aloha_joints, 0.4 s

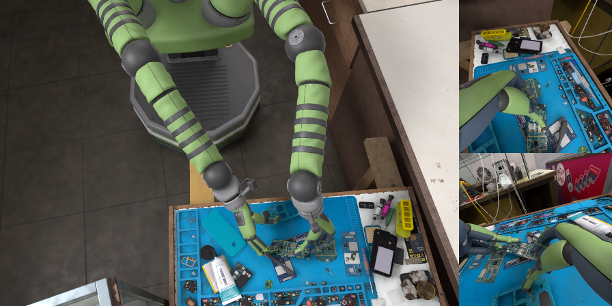R joints -24 88 -2 38 -8 11 54, 848 264 24, 7 72 -69, 98 -18 -9, 63, tips 15 1 145, 23 81 144, 7 79 143. L joints 19 72 36 44 102 -59 -56, 912 338 34, 43 -38 -82, 0 -91 42, 20, tips 17 -16 147, 15 -66 144, 6 -35 80. Torso joints 290. Camera 1113 156 1153, -42 -1 -91, 6 100 -4
[0.332, 1.257, 0.628, 0.761, 1.779, -1.034, -0.983, 0.17, 0.017, -0.016, 0.147, 0.015, -0.066, 0.144, 0.006, -0.035, 0.080, -0.427, 1.543, -0.041, 0.655, -0.147, 0.191, 0.940, 0.54, 0.015, 0.001, 0.145, 0.023, 0.081, 0.144, 0.007, 0.079, 0.143, 0.290]

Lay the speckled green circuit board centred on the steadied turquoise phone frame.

[0.350, 1.258, 0.712, 0.713, 1.880, -1.088, -1.069, 0.15, 0.015, -0.018, 0.147, 0.014, -0.065, 0.144, 0.007, -0.034, 0.080, -0.426, 1.542, -0.038, 0.658, -0.147, 0.197, 0.938, 0.55, 0.015, 0.001, 0.145, 0.023, 0.081, 0.144, 0.004, 0.084, 0.145, 0.290]
